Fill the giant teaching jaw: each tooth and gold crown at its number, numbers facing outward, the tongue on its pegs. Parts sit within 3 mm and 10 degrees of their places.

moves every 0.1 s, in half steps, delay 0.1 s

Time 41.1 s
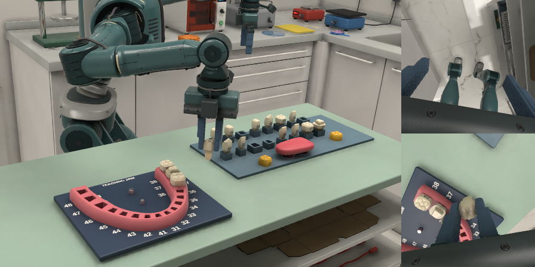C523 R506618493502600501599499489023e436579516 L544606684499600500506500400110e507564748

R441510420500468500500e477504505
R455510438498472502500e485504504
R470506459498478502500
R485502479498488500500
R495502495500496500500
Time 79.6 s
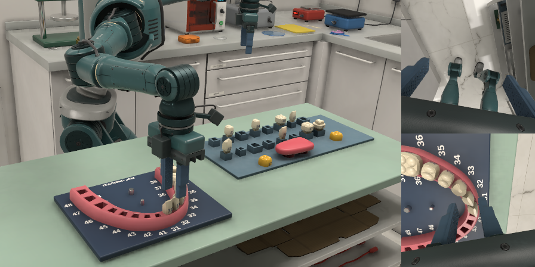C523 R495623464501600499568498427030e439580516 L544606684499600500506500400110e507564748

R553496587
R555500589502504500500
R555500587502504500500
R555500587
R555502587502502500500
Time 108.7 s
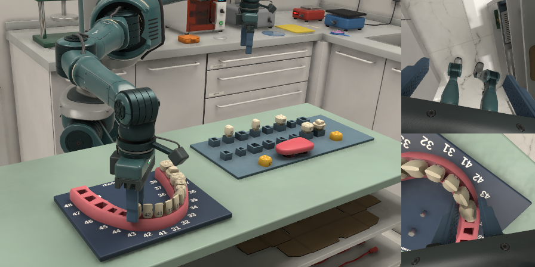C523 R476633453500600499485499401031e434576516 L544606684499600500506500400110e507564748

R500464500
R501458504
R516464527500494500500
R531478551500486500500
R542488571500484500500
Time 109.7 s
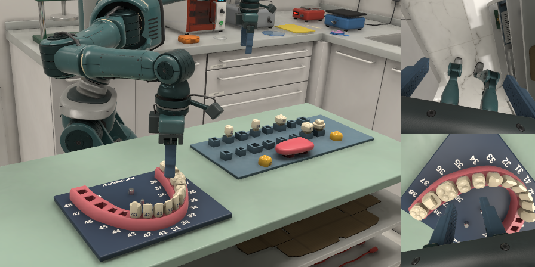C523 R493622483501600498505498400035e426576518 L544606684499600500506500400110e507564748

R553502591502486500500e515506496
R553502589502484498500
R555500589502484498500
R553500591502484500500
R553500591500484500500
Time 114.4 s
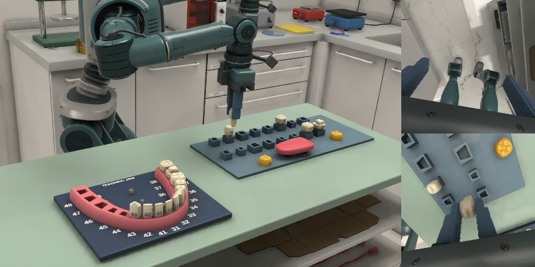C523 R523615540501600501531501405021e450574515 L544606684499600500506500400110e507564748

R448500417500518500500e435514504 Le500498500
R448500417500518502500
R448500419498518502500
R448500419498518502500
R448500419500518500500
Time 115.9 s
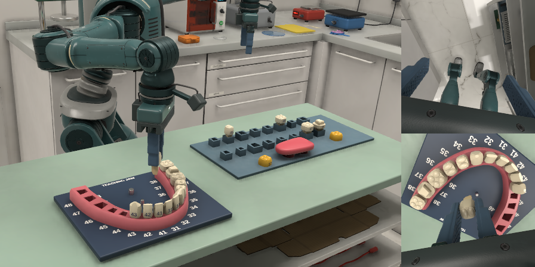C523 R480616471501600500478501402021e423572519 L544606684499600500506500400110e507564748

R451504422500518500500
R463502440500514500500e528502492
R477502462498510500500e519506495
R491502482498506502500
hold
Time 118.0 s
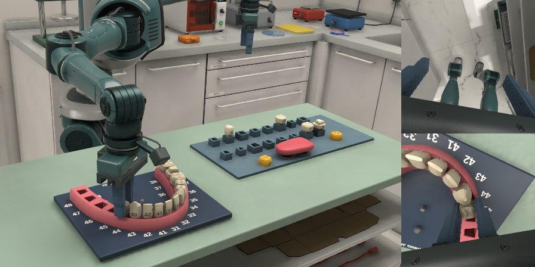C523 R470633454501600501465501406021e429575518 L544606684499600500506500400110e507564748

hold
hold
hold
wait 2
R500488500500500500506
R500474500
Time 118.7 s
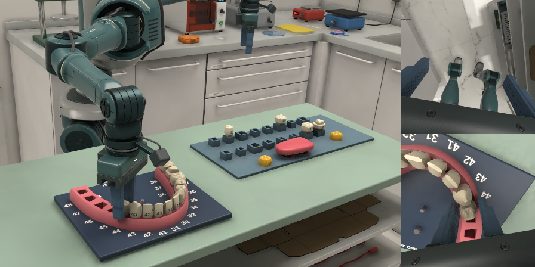C523 R470633454501600501465501406031e429575518 L544606684499600500506500400110e507564748

R500464500
R503458505500498500500e496498501
R514466528500490500500
R530478555500482500500
R541488577500478500500
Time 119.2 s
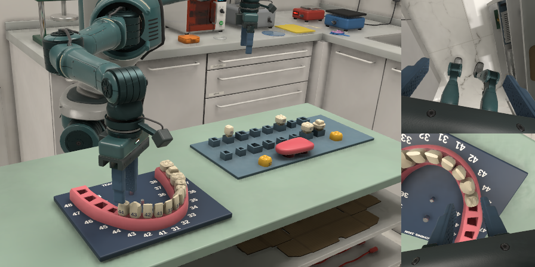C523 R472624459502600501470501405037e425573519 L544606684499600500506500400110e507564748

R547494588500476500500
R550498595500476500500e476506509
R552500595502478500500e487508504
R552502595502478500500e496506501
R550502595502476500500e500500500
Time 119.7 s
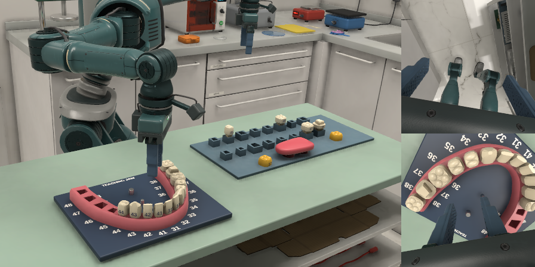C523 R485622484501600500492500400037e419574521 L544606684499600500506500400110e507564748

R550502597502476500500e507500497
R552500597502478500500e517502493
R552502595502478500500e526502490
R552500595502476498500e532502489
R550500595500476498500e540500488
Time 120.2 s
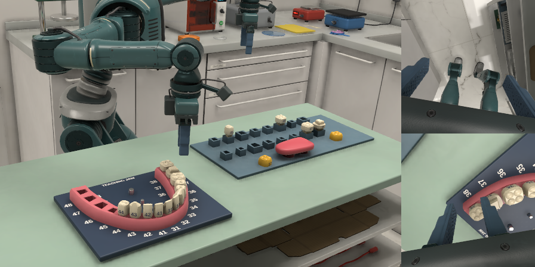C523 R499623510501600500514500401037e424574519 L544606684499600500506500400110e507564748

R550500595500478500500e549500485
R550502595502478500500
R550504595502476500500
R550506595500476500500
R552510595500478500500
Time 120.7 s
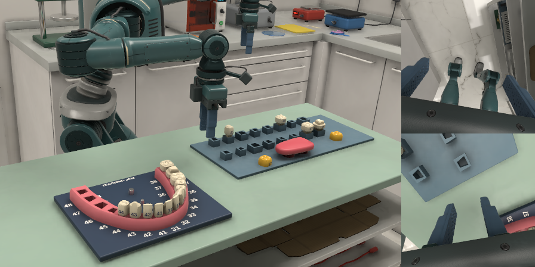C523 R512623537500600501536500407037e442574515 L544606684499600500506500400110e507564748

R552514595502478498500
R549516590502478498500
R536514570500480500500
R523510546500486500500
R511506520502492498500
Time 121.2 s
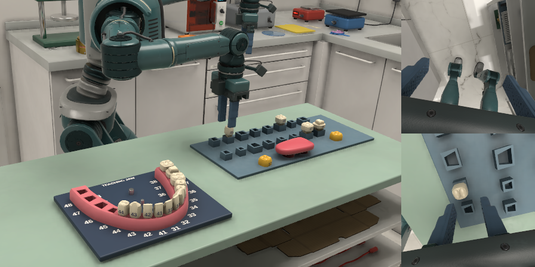C523 R524627560500600500554500416037e463574516 L544606684499600500506500400110e507564748

R503502505
R500500500500500500500
hold
hold
R500516498
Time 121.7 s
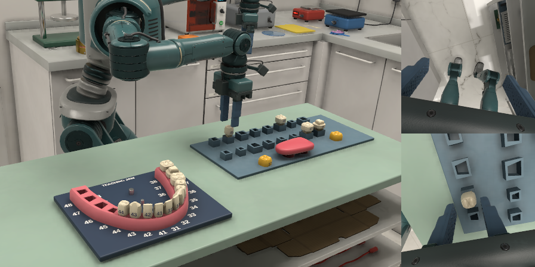C523 R525627561501600501555501417037e463575516 L544606684499600500506500400110e507564748

R502532498
R500534500500498500500
R500526500
R500514500
hold
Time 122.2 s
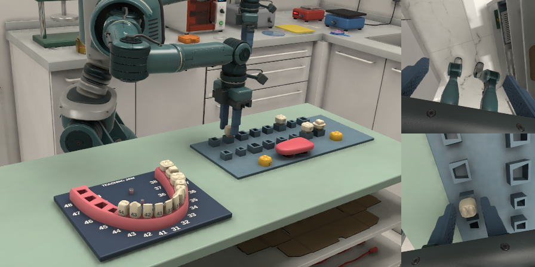C523 R525634561501600501556500417037e464575516 L544606684499600500506500400110e507564748

hold
hold
R500500500500500500463
hold
hold
hold
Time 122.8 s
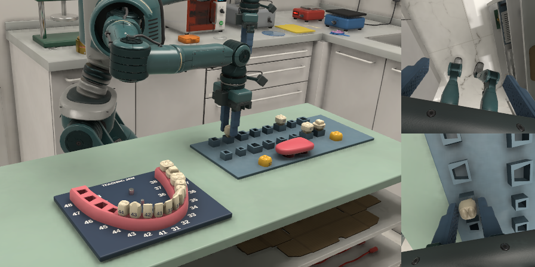C523 R525634561501600501556500417024e464575516 L544606684499600500506500400110e507564748

hold
hold
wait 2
R500476500
R499450496500502500500
R484432475500512500500
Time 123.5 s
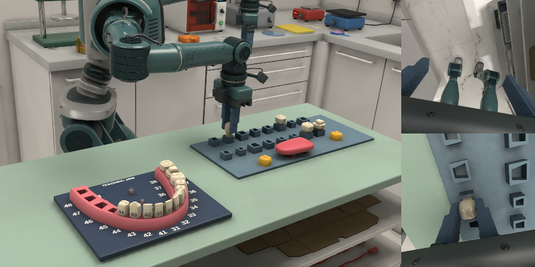C523 R525629561501600501556500417023e463575516 L544606684499600500506500400110e507564748

R469426451500520500500
R458440431500524500500
R452462420500526502500
R450482416500526502500e421508502 Le500500502
R450494416500524502500
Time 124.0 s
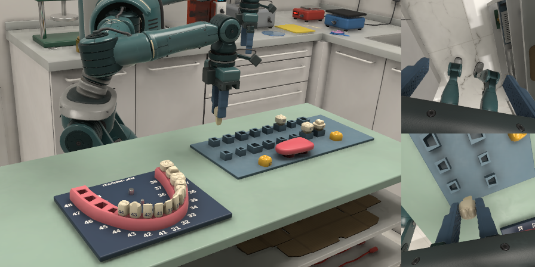C523 R514615542501600501536501407023e444574515 L544606684499600500506500400110e507564748

R450500416500524500500
R448502415498524500500
R450500417498524500500
R450500417500524502500e449506514
R450500416500526502500
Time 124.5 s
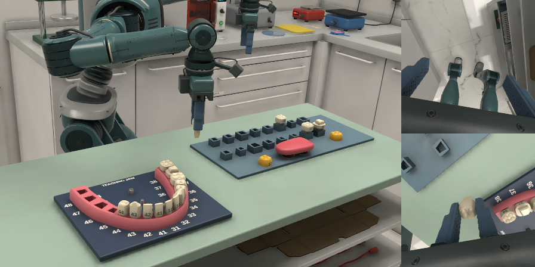C523 R500616519501600501514501401023e425575519 L544606684499600500506500400110e507564748

R450500416500526500500e457488514
R450498416498524500500e463478517
R450498417498524500500e472490512
R450500417498524500500e480498509
R450500416500524502500e487500506
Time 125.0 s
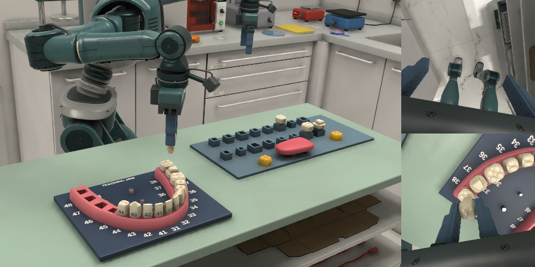C523 R487616495501600501490501401023e416573522 L544606684499600500506500400110e507564748

R450500416500526502500
R452504418498526500500
R450508417498524500500
R450510417498524500500
R452510416498524500500e517504493
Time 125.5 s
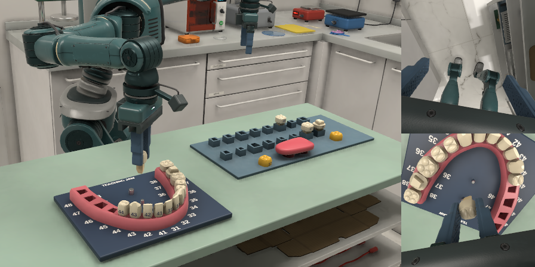C523 R473617472501600501466501406023e417572522 L544606684499600500506500400110e507564748

R454510420500524502500e530506486
R465510438500520502500
R478508460498514500500
R489504480498508500500
hold
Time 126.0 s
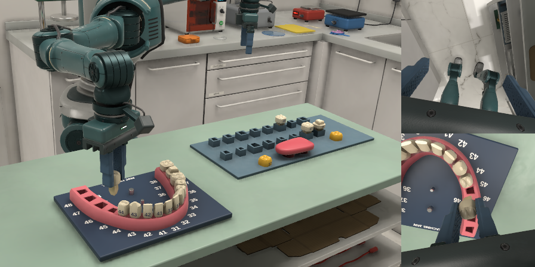C523 R464619457502600500451501413023e422572520 L544606684499600500506500400110e507564748

hold
hold
R502526500500500502500
R502552500
R502552500
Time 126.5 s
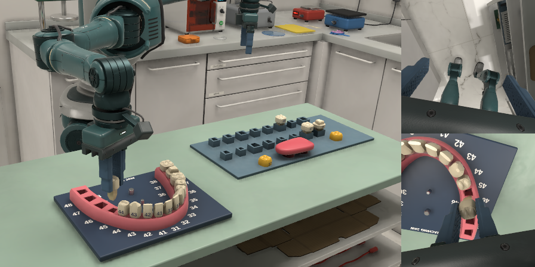C523 R464625457500600500451500413023e422573520 L544606684499600500506500400110e507564748

R500538500
R500528500
R500522500
R500518500
R500512500
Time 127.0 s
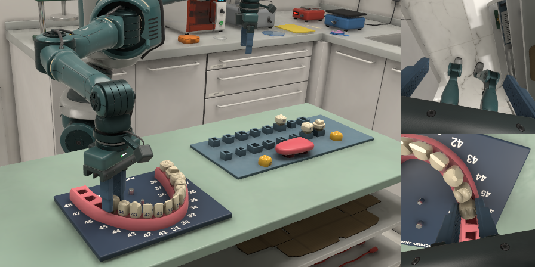C523 R464633457500600500451500413023e422575520 L544606684499600500506500400110e507564748

R500506500
hold
hold
R500504500500500500510
hold
hold
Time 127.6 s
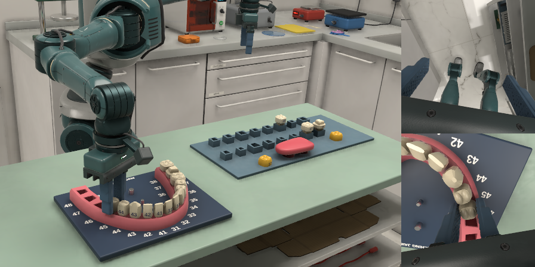C523 R464634457500600500451500413032e422575520 L544606684499600500506500400110e507564748

hold
hold
hold
R500474500500500500511
R503450505500498500500e498494498
R523452522500492500500
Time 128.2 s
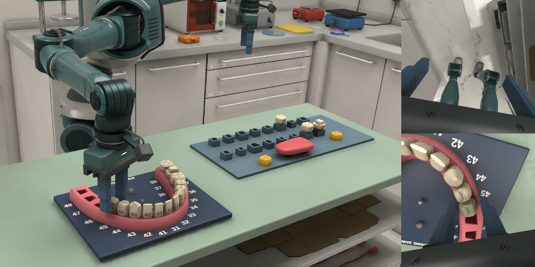C523 R465628457501600500451500413043e422574520 L544606684499600500506500400110e507564748

R546466543500486500500
R562478560500482502500
R572488570502482500500
R576496572502482500500e509508495
R576500572500482500500
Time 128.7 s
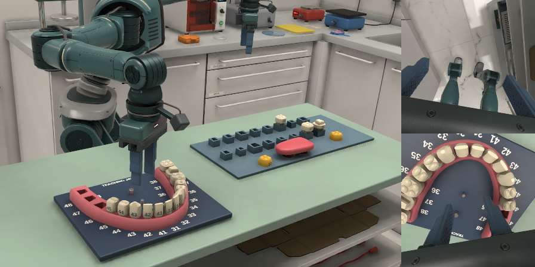C523 R481623474500600500466500406044e422573520 L544606684499600500506500400110e507564748

R576502572500482500500
R578502573502482500500
R578500573502482498500
R576500572502480498500
R576500572500480500500e547506487
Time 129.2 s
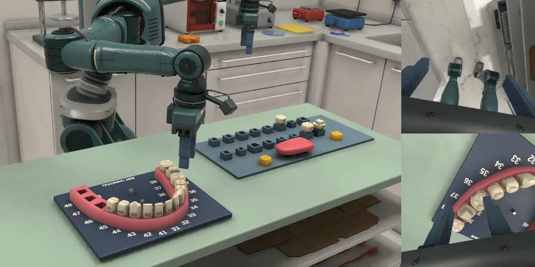C523 R502623494500600500483500401044e430573517 L544606684499600500506500400110e507564748

R576500572500482500500
R576500574502482500500
R576502574502482500500
R576502572500482498500
R576500572500482498500
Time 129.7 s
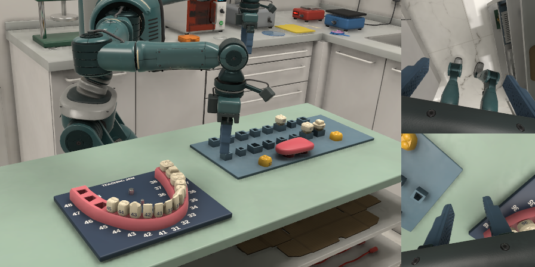C523 R523623515500600500501500400044e448573515 L544606684499600500506500400110e507564748

R578500573500482500500
R578500573500482500500
R576500574500482498500
R574500574500482498500
R576502572500482500500
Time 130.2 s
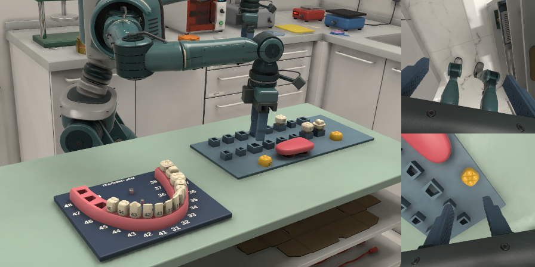C523 R544623536500600500518500402044e471574518 L544606684499600500506500400110e507564748

R578502573500482500500e586496531 Le500502500
R576500572502482498500
R576498572500482498500
R576502574500482500500
R576504574500482500500
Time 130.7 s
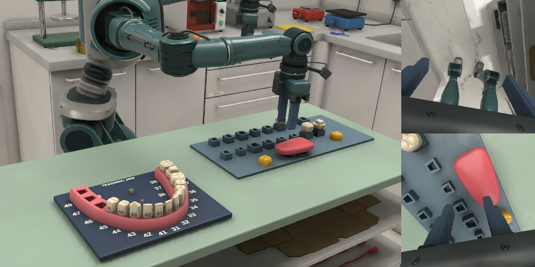C523 R565623556500600501535501406044e495574530 L544606684499600500506500400110e507564748

R576508572500482498500
R576510572500480498500
R576514574500480498500
R572516572500482498500
R554514555500486498500
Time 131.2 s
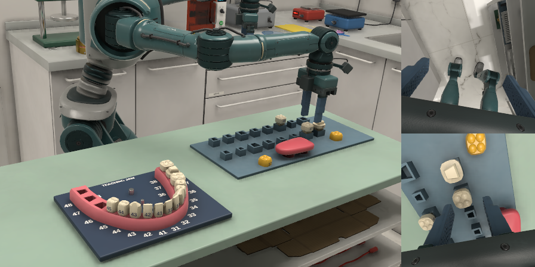C523 R586626577500600501551501414044e514575551 L544606684499600500506500400110e507564748

R535512534500490498500
R518508515500494498500
hold
hold
R500498498500500500500
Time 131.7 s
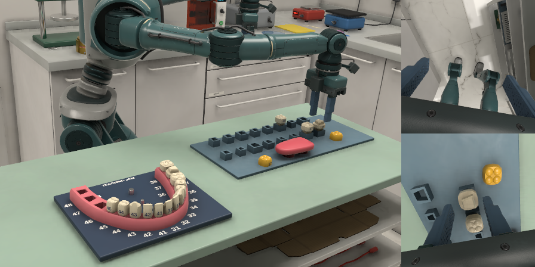C523 R590627581501600501555500417044e518576558 L544606684499600500506500400110e507564748

hold
hold
R500516502
R500530502
R500532500498500500500
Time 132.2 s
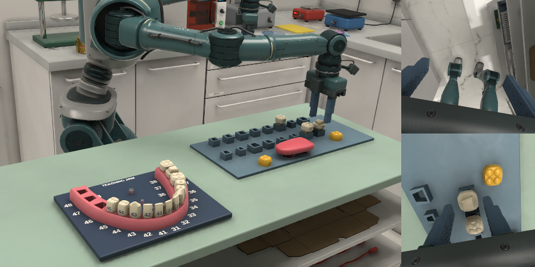C523 R591630581501600501556500417044e518577558 L544606684499600500506500400110e507564748

R500522500
R500512502
hold
hold
hold
R500500500500500500460
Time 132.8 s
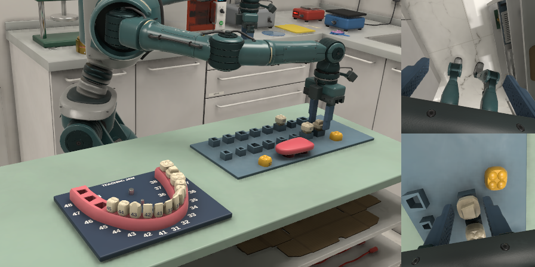C523 R591634582501600500556500417044e518578558 L544606684499600500506500400110e507564748

R500500498500500500460
R500500500500500500461
R500500500
hold
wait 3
R500484500
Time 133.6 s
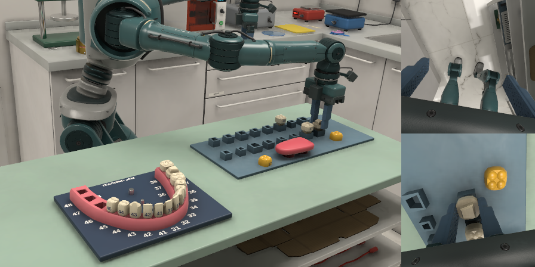C523 R591634581501600500556500417030e518578558 L544606684499600500506500400110e507564748

R500466500
R500448500
R496440497
R477448478500508500500
R454462457500518500500
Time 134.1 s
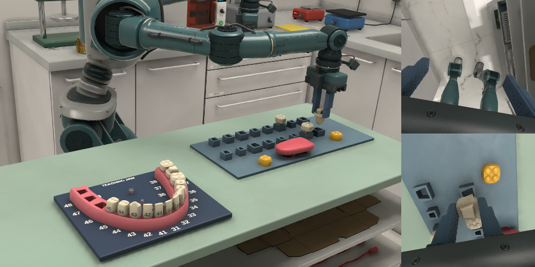C523 R590622581501600500555499416030e517573555 L544606684499600500506500400110e507564748

R434478439502522500500
R423488432502522500500
R420494429500520502500
R420498429500520502500
R420500429500522502500
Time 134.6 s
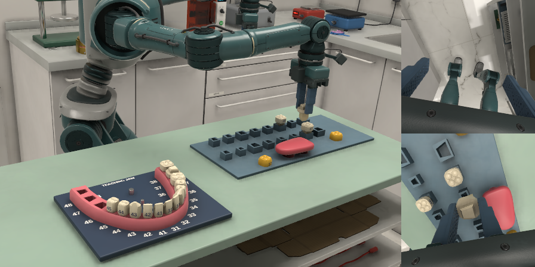C523 R571617563502600500538500407030e498573533 L544606684499600500506500400110e507564748

R420500429500522502500
R420500429500520502500
R420500429500520500500
R420500429502522500500
R420500429502522502500
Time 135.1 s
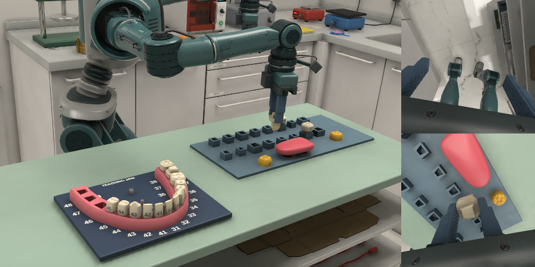C523 R549617543502600500518500402030e474574519 L544606684499600500506500400110e507564748

R420500429500520502500
R422500429500520500500
R420500427500522500500
R420498429500522502500
R420498429500520502500e421506500 Le500498500
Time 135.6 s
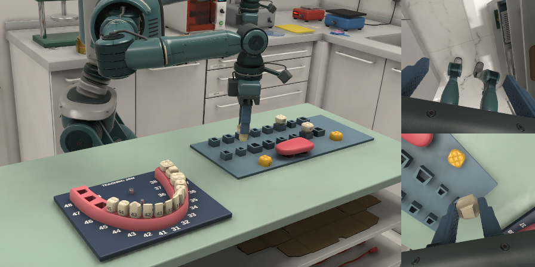C523 R527618523501600501497501400030e449573515 L544606684499600500506500400110e507564748

R422500429500520502500
R422500429500520500500
R420500429500520500500
R420500429500522502500
R420498429500522502500e445504514
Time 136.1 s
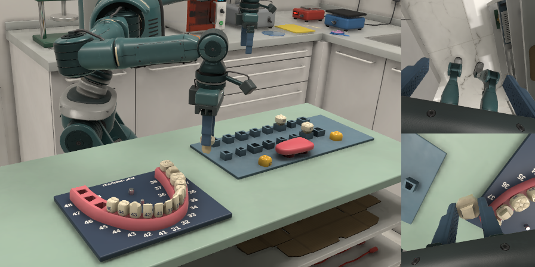C523 R505618503501600501478501403030e429574517 L544606684499600500506500400110e507564748

R420498429500520500500e451510519
R420498429498520500500e455506515
R419500431500520502500e463502515
R419502431500520502500
R422504429500522500500
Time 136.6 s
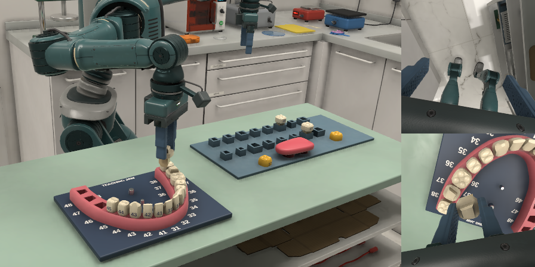C523 R483617484501600501459501409030e418575522 L544606684499600500506500400110e507564748

R422504429498522500500
R422506429498520502500
R423506434500520502500e498502502
R441506449500518500500
R463506466498514500500
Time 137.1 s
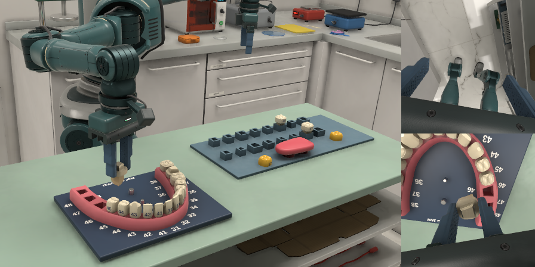C523 R461619464501600501441501419030e415575523 L544606684499600500506500400110e507564748

R482502483
hold
hold
hold
R500524500
